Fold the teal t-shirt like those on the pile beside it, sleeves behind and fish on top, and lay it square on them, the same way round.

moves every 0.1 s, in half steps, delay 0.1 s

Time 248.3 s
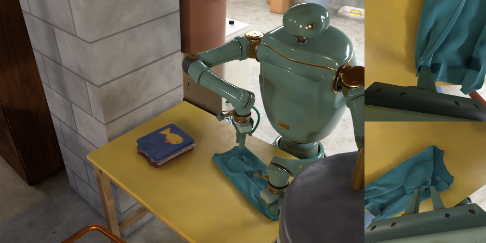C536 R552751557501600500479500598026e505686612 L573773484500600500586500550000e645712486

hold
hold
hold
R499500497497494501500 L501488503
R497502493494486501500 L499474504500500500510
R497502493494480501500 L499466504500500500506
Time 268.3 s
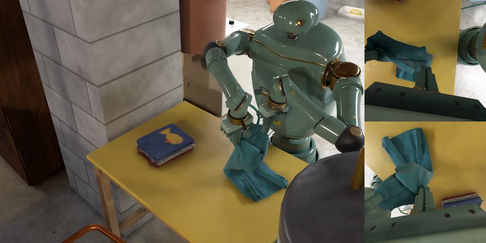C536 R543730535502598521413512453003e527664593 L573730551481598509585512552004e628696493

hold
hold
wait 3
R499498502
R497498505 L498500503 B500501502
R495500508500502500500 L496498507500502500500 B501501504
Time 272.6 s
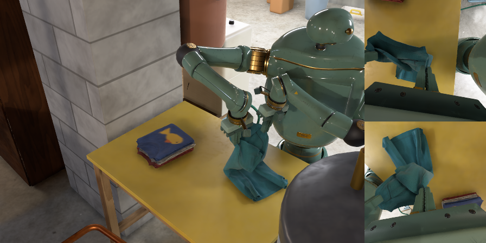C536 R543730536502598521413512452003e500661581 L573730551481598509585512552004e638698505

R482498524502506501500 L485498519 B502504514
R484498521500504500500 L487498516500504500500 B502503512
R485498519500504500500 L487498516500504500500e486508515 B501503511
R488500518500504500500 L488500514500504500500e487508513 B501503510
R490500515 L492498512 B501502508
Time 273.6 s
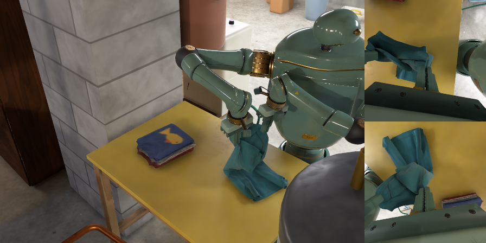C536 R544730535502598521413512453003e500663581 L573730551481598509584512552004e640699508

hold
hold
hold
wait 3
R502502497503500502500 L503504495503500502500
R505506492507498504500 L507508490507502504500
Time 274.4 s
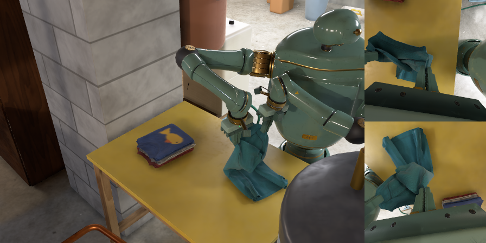C536 R544730535502598521413512453003e500663580 L573730551480598509584512552004e641699508

R509508487508498505500 L509510487508502505500
R510508485508500505500 L510510485509500504500
R509510487510500507500 L510510485511500505500
R510512485511500505500 L510510485512500508500
R511512483513500506500 L511512483512500508500
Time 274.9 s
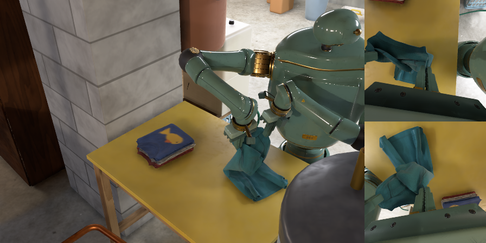C536 R546733532496595530412511453003e505662569 L575732547476595518584512552004e648708505

R511514483512500508500 L511514483513500506500
R512514482512500508500 L512516482513500506500
R512516482512500508500 L512518482512500508500
R511516479512500508500 L512518482513500509500
R511518479513500509500 L513518480514500507500
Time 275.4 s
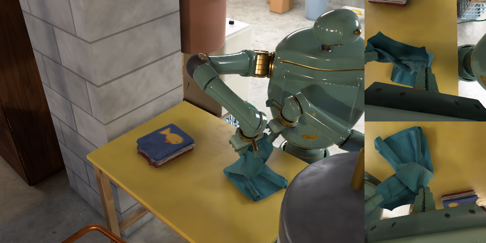C536 R549737527490591541412511454003e513662557 L578737542469591529584511554004e658719505

R513518480513500509500 L513518480514498507500
R512520482513500509500 L513520480513498509500
R512520482512500508500 L512522482512500508500e532542516
R512520482512500508500 L512522482512500508500
R510522481512500508500 L510522481513500506500
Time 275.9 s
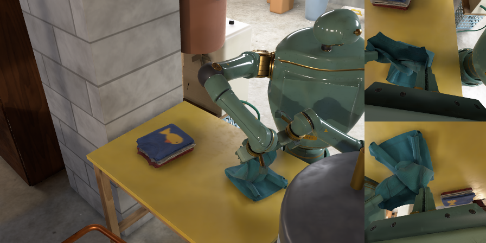C536 R552742521484584552411510456003e523665545 L581742537463584540583510555004e667729508

R510522481512500508500 L510522481513500506500
R512522482512500508500 L512522482512500508500
R511522483510500507500 L511522483512500508500
R511524483510500507500 L511524483510500507500
R508524484510500507500 L510524485510500507500
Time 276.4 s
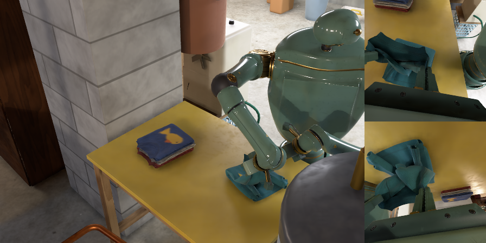C536 R555748516479576561410509457003e534671535 L584748532458576549582509556004e674736512

R509524487508500505500 L509524487511498505500
R509522487508498505500 L509522487509498504500
R508522488508498505500e533534483 L508522488507500504500
R506522487507500504500e528536487 L508522488507500504500
R505520492507500504500e527532489 L507522490507500504500
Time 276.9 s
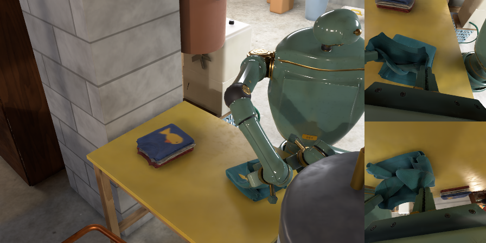C536 R557755512475570567410508458003e544680530 L586755528454570555582509557004e678740516

R505520492505500503500 L507520493507500504500
R505518492505500503500 L504518493505500503500
R504516493505500503500 L504518493505500503500
R503516495 L503516495
R503512495503500502500e514524497 L503512495503500502500
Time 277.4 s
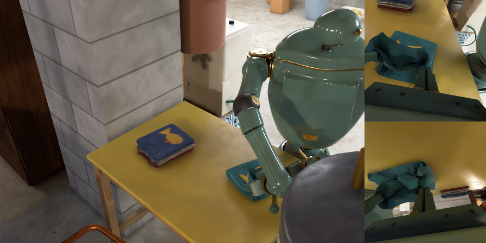C536 R558760510473565571409508458003e551686528 L588760525452565559581508557004e680743519

R504506498 L501506498
hold
hold
R499500502
hold
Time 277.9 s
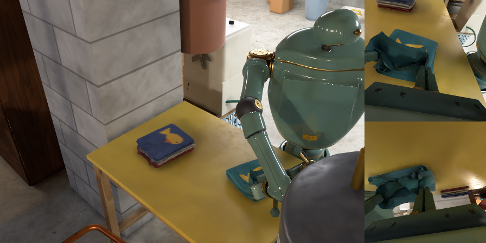C536 R559761509473564572409508458003e552688528 L588761525451564560581508558004e680743519

hold
hold
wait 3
R497498505505500503500 L499498504506498502500
R493498510510500507500 L496498509511498505500
R493498514513500509500 L494498513514500507500
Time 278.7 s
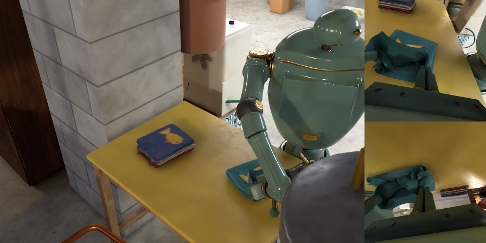C536 R558761510471561574409507459003e554689527 L588761526450561562581507559004e680744520

R493498514516500508500 L493498514515500510500
R494500513514500507500 L494500513513500509500
R495500511508500505510e509518501 L495502511508500505510e492512519
R496500507505500503507e499512502 L497500508505500503506e494506513
R496500502502500501509 L499500504502500501511
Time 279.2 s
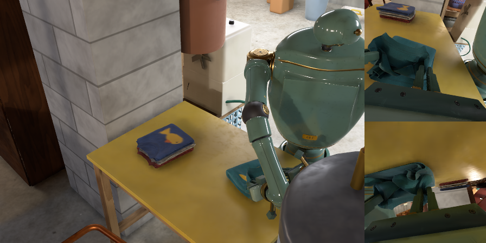C536 R556762513468551580409506460010e557693527 L586762529447551568581506559012e679746524

R501500498498498499500 L503500499498500499500
R501498496496500499504 L504498498495500497507
R501496491491500496500 L509496494492500495500
R504496483485500490500 L512496489486500493500
R508492477480500487500 L517494482479500489500
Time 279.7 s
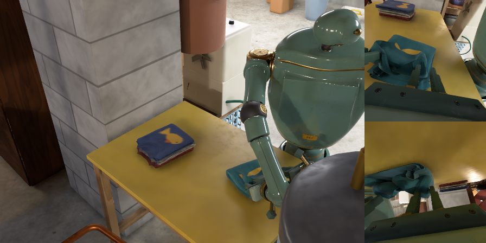C536 R556761510470557576409507459024e555691527 L588761527448557564581507559024e681745522

R512490474474500485504 L520490477474500485504
R515488469472500484500 L520488473470500483500
R517486466470500483500 L523486469470500483500
R517486466470500483500 L522484467472500484500
R517484466470500483504 L522482467473500482504
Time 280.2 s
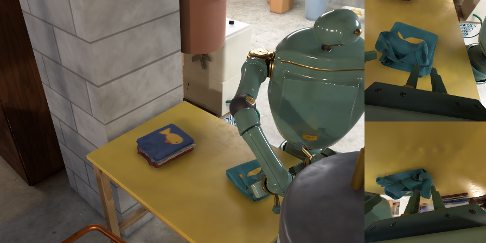C536 R561758502479578559411509456028e545685530 L593758519458578546582510557028e683738513

R515480469472500484500 L519480472472502481500
R514478475472500484500 L515478477470502483500
R511478483470500483500 L511478483472500484500
R508478488470502483500 L507478490472500484500
R502478497472502481500 L502478497470500483500e472460477
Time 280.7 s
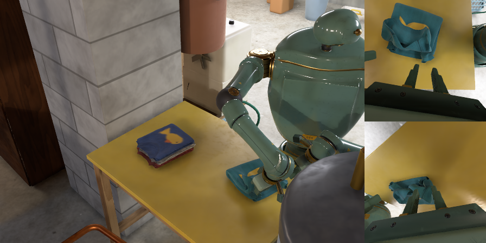C536 R564753496492593536412511454032e532682536 L597753514472593524583511554032e681726503

R499480504473500482503 L499480502470500483500
R496484509474500485500 L495482508474500485500
R495488511475500486500 L495486511477502487500
R497494508485500490500 L497494508487502491500
hold
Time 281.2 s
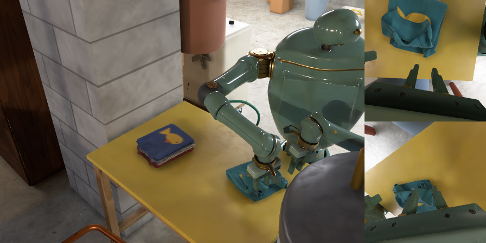C536 R563749497505599515414512451035e518682547 L596749515484599503585512551032e673717499

R502500501
L500498500500500500500
hold
hold
L502500501
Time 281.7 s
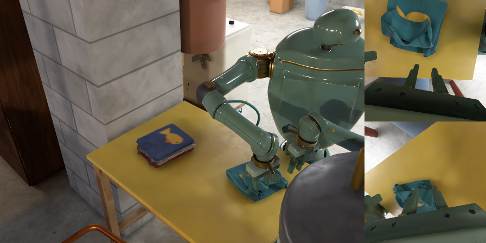C536 R563749497505599515414512451035e518682547 L596749515484599503585512551032e672716499

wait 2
B500500499
B499499490
B497497474
B495495457
B494493444
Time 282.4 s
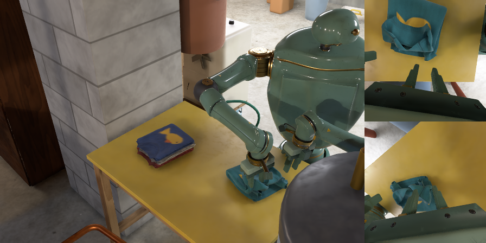C536 R555749504506599515410512458035e513682557 L589749519484599504589512545032e664717498

B493492437
B493493438
B494494445
B495495458
B497497476
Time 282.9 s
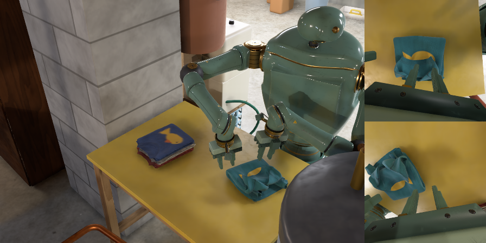C536 R532749528509599513404512477035e503682588 L569749536486599507596512526032e638717500

hold
hold
hold
hold
R505504503496496499500 L503504507497496498504
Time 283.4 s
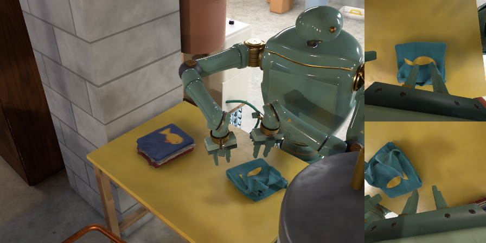C536 R531749530509599513403512478035e502682590 L568749537486599507596512524032e636717500

R511510502494494498505 L505510511495494497508
R512516503492492497500 L507514514492492497500
R513518502489490498504 L509518515491490496504
R515520503488488497500 L511520519489488495500
R518520502488486497504 L510520521488488492504
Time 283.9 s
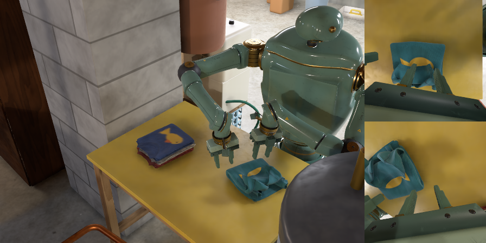C536 R534754530511599506406512469044e501686593 L570754541489599499594511532044e634716501

R518520502488486497500 L509522523488486492500
R518522505488486497504 L512522522489486495504
R517522504486488496500 L512520522489486495500
R519522503486488496503 L512520522488488492503
R517520504488488497500 L510520521490488493500
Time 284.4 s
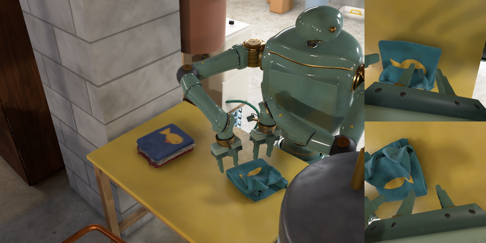C536 R539760531514599496411511457055e499691597 L573760546496599487590509542055e627713504

R515518503489488498503 L510518518492490495503
R513514502489490498500 L509516515492490495500
R512512503492492497500 L506512513492492497500
R506512502 L504512508
R503514499 L503514502e503516507
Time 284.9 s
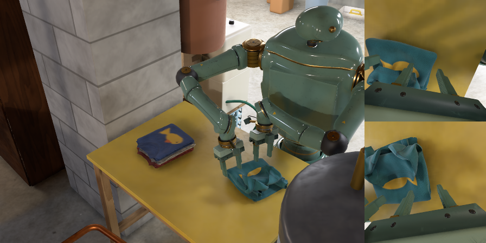C536 R542764531516598489415509449058e499694599 L574764550501598480587509548058e623711507

R503516499 L503516499e506520506
R503516499 L501516498e507518504
R501516498 L501514498e507514504
R502514497 L502514497500500500500e508514503
R504514493 L506514494
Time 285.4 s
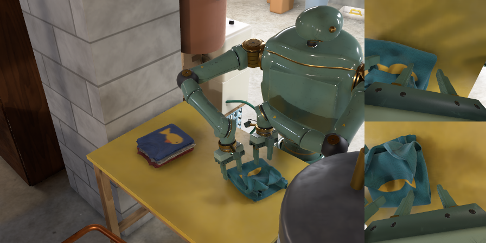C536 R542768531516598490415509449058e500697598 L575768549501598481587509548058e625716508

R507514490 L507514490
R510510485 L509510487
R512506482 L512508482
R513502480 L513504480
R513500480 L513500480
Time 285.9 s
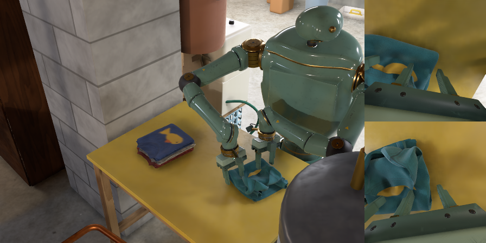C536 R545771527516598490415509449058e502699594 L577771545501598481587509549058e629718506

R511498479 L511498479
R513498480 L513498477
R514500478 L514500478
R515500477 L515500477
R514498475 L514500475
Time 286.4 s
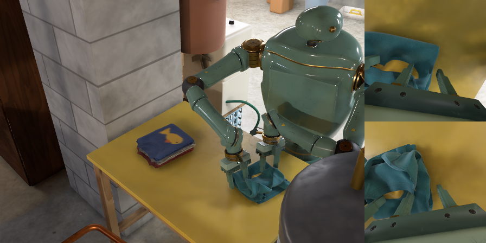C536 R548771521517598490415509449058e506699588 L581771539501598481587509548058e634718502

R514498475 L514498475
R515498477 L515498477e522504488
R515498477 L515498477e524504489
R515496474 L515498477e524500489
R515494474 L514496475e522498488
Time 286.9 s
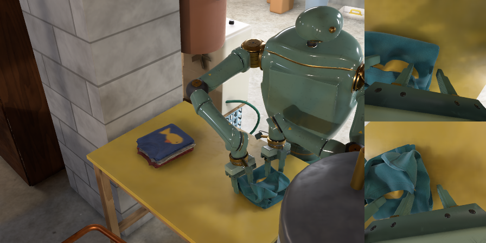C536 R552771514517598490415509449058e510700582 L584771533501598481587509548058e641718499

R514496475 L516496475e522498488
R514496475 L515496477
R515492477 L514492475
R515490477 L514492475
R514488478 L515490477
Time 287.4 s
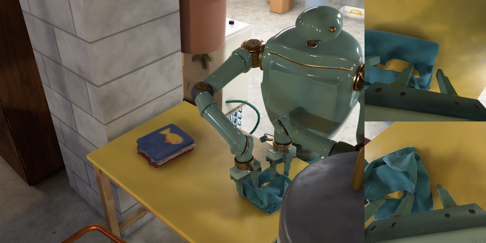C536 R556769507517598490415509449058e515699576 L588769526501598481587509548058e647717495

R513488477 L514490478
R513488477 L511488479
R513486480 L511486479
R513484480 L513484480
R512482482 L513484480
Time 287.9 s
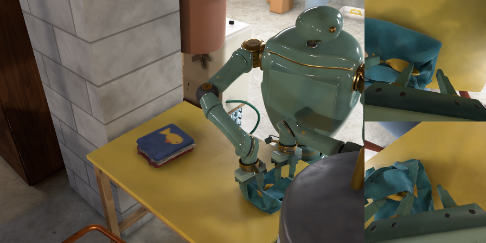C536 R559766501517598490415509449058e519698571 L592766520501598481587509549058e652714492

R509482487 L510482485
R505480492 L505480492
R503478495 L502478497
R502476497 L501476498
R501476498 L501476498
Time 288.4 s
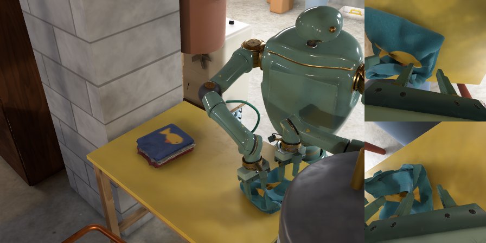C536 R561761499517598490415509449058e521695569 L593761518501598481587509549058e654710490

R500476500 L500478500
R499480502 L500480500e495488497
R499482504 L499482504e494490498
R498484506 L498484506e491488499
R497484508 L497484508e488488500
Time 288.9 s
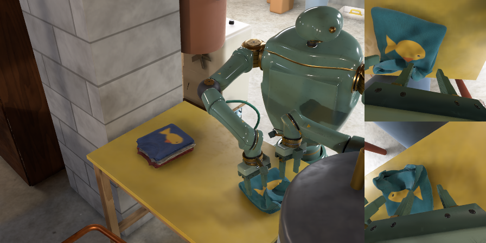C536 R560756499516598490415509449058e519692570 L593756518501598481587509549058e653706489

R496486509 L496486509e487490501
R495488508 L495488508
hold
R501498503 L501498503
hold
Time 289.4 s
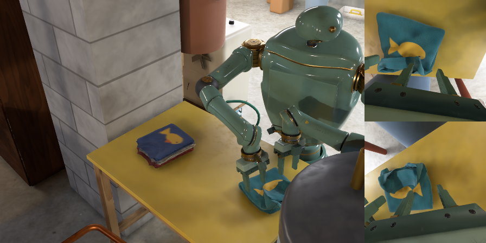C536 R560754501517598490415509449058e518691571 L592754520501598481587509549058e651704489

hold
hold
hold
hold
hold
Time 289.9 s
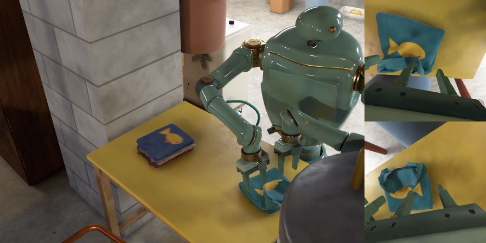C536 R560754501517598490415509449058e518691571 L592754520501598481587509549058e651704489

hold
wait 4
L499500502
R499500504497500501500 L495502508497500498500
R498504506496500499500 L489506517495500497500
R495508508494500498500 L488508518495500497500
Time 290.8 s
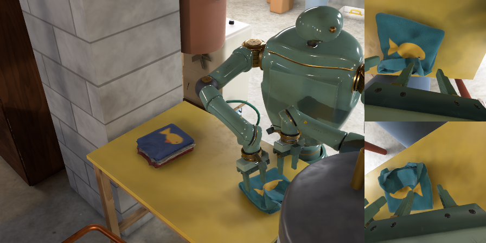C536 R559754501517598488415508449058e517691572 L591754521502598479587509548058e647704490

R493508510493500496500 L493510514495500497500
R495508511493500496500 L495510511495500497500
R495510511495500497500 L495512511493500496500
R495512511495500497500 L495514508493500496500
R496514509493500496500 L496516509495500497500
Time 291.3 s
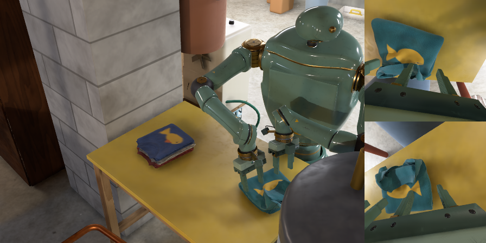C536 R558757504520597483415508448058e513694577 L589758524506596474587508548058e641703492

R498516506492500497500 L497518508494500498500
R498518503492500497500 L499520504492500497500
R499520504493500496500 L501524503493500496500
R501520503493500496500 L499526504493500496500
R499518502495500497500 L499522502495500497500
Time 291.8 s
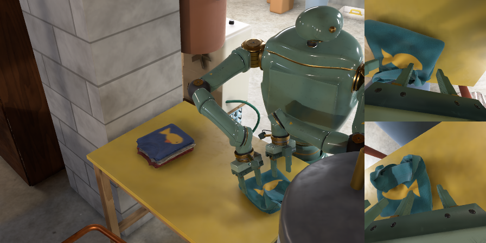C536 R557762505523594477415508448058e510699581 L588764525509594468587508548058e637706495

R500514500495500497500 L501516498494500498500
R505508492495500497500 L507510493494500498500e501510503
R511504483494500498500 L513506484495500497500e508506498
R515502477494500498500 L515502477497500498500e517502492
R516500475 L515500474
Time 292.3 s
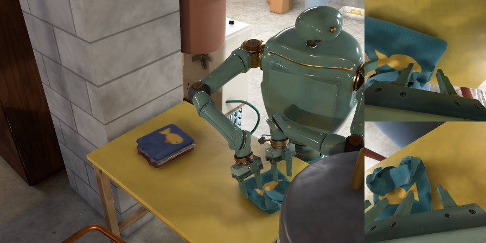C536 R559765502525593472415507447058e512702580 L590767522511593464588508548058e638707495

R516498475 L515498474498500499500
R515496474 L514496475
R514496475 L515494477
R514494475 L515492477
R515494477 L514492475
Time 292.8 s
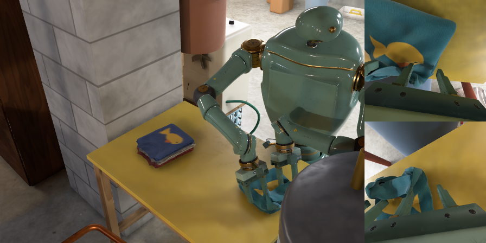C536 R563764495526592472415508447058e517702575 L594766515512592463588508547058e644707492

R515494477 L514492475
R515492477 L515490477
R515490477 L515488477
R513492477 L513490477
R513492477 L514490475
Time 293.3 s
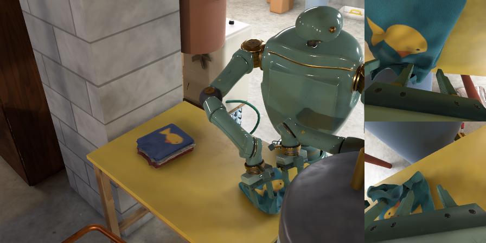C536 R567762488526592472415508447058e523701569 L598763509512592463588508547058e651705489

R514492475 L515490477e528502494
R515492477 L515490477
R515492477 L515492477
R515492477 L514492475
R514494475 L515492474502500501500
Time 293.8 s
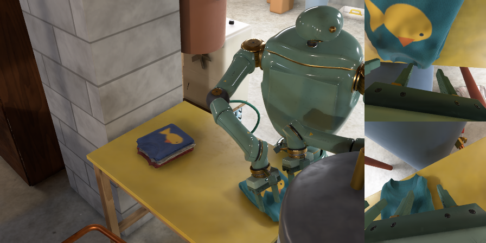C536 R571761482526592472415508447058e530700564 L602761502512592464588508547058e658705488

R514494475503500502500 L515490477
R513490480505500503500 L513488480505500503500
R510486485507500504500 L510486485507500504500
R505480492507500504500 L504480493507500504500
R502474497508500505500 L501474498508500505500
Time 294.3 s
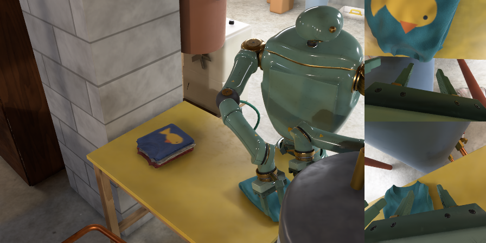C536 R573758477523594477415508447058e538697558 L604758497509594468588508548058e666703486

R499472502508500505500 L500472500508500505500
R499474504508500505500 L499476502508500505500
R496478509507500504500 L496480509508500503500
R493480514507500504500 L493482514506500502500
R490484519505500503500 L490484519505500503500
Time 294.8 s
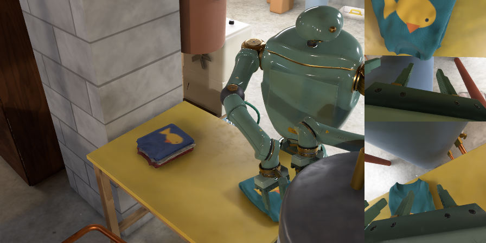C536 R572752479519597483415508448058e540691557 L604752499505597475587508548058e668700485

R490486522505500503500 L489486521505500503500
R490492519 L490490519505500503500
R491494518503500502500 L491494518503500502500
R490496515504500501500 L491496518503500502500
R492496516504500501500 L492496516
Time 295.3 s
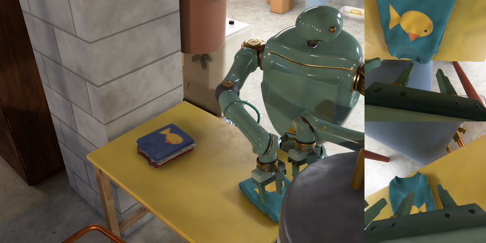C536 R570750483517598487415508448058e536689558 L601750504503598479587508549058e665699485

R492498516503500502500 L493498514502500501500
R492498516 L493498514502500501500
R493498514502500501500 L493498514502500501500
R494498513502500501500 L494498513502500501500
L496498509
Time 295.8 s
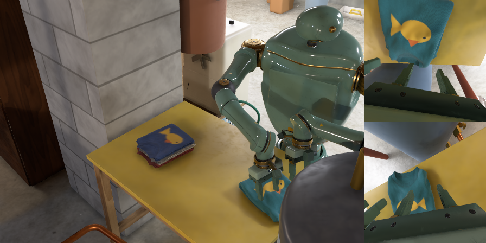C536 R568750487516598489415508449058e532688560 L599750507502598480587508549058e662699485

hold
L500500500
hold
R501500503500500500497
R501506503501500498497 L502506501
